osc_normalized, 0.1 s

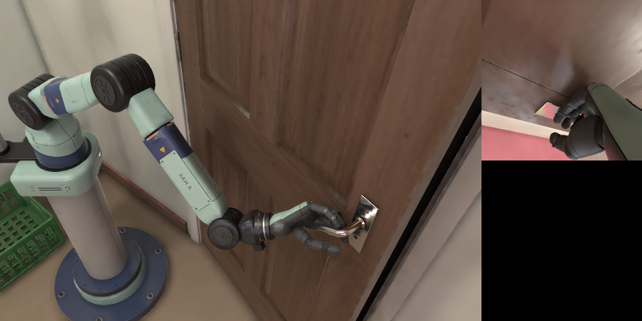R 750 -429 958, 72 -69 8, 64 70 30, 13, tips 15 33 125, 21 61 125, 4 61 125, -12 61 122, -28 63 109. Camera 543 -866 1650, 1 69 -72, 100 -1 1

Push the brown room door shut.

[0.114, 0.084, 0.001, 0.009, -0.002, 0.053, 0.73, 0.000, 0.000, 0.000, 0.000, 0.000, 0.000, 0.000, 0.000, 0.000, 0.000, 0.000, 0.000, 0.000, 0.000, 0.000]
